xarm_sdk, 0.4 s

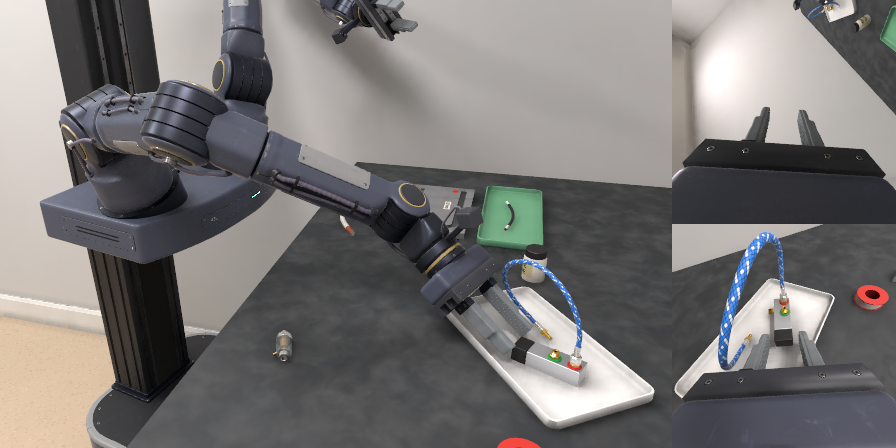R 785 -222 34, 81 -18 -56, -22 -98 0, 42. L 435 235 373, 80 -60 1, 38 50 -78, 40. Camera 892 -901 504, -43 80 -43, 88 47 -2
right.set_servo_cartesian([784.8, -221.9, 33.6, -179.8, -56.0, -12.8])
right.set_gripper_position(322)
left.set_servo_cartesian([435.3, 235.3, 372.6, -89.5, 38.9, -126.8])
left.set_gripper_position(309)

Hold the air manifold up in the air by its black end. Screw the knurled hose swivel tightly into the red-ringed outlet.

right.set_servo_cartesian([752.4, -214.0, 93.6, -179.7, -56.0, -12.8])
right.set_gripper_position(478)
left.set_servo_cartesian([435.3, 235.3, 372.5, -89.5, 39.0, -126.8])
